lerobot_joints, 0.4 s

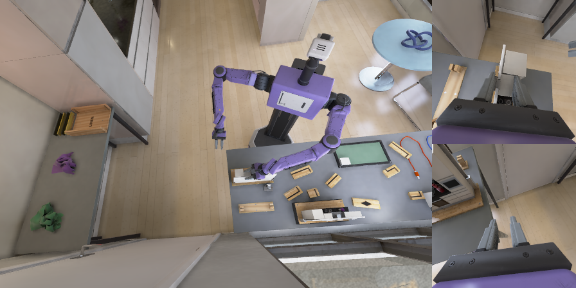R joints 131 86 37 115 67 42 3, 545 -362 137, 63 22 -75, 33 -94 0, 28. L joints 93 7 83 56 92 54 -30, 667 -102 191, 32 -56 -76, -87 -49 0, 38. Torso joints 798. Base. Camera 940 -73 1347, -31 -24 -92, -43 90 -9
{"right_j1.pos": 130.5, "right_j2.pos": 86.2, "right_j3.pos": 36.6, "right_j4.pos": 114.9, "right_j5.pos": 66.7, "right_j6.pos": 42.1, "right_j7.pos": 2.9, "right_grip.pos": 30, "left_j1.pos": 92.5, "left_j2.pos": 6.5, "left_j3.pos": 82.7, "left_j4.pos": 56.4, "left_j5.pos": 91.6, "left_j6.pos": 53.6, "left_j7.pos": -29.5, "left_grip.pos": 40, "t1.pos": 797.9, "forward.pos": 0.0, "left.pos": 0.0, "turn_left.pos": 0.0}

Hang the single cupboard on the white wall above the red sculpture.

{"right_j1.pos": 130.5, "right_j2.pos": 86.2, "right_j3.pos": 36.6, "right_j4.pos": 114.9, "right_j5.pos": 66.7, "right_j6.pos": 42.0, "right_j7.pos": 2.9, "right_grip.pos": 30, "left_j1.pos": 92.5, "left_j2.pos": 6.4, "left_j3.pos": 82.8, "left_j4.pos": 56.2, "left_j5.pos": 91.7, "left_j6.pos": 53.7, "left_j7.pos": -29.6, "left_grip.pos": 52, "t1.pos": 798.0, "forward.pos": 0.1, "left.pos": 0.0, "turn_left.pos": 0.0}
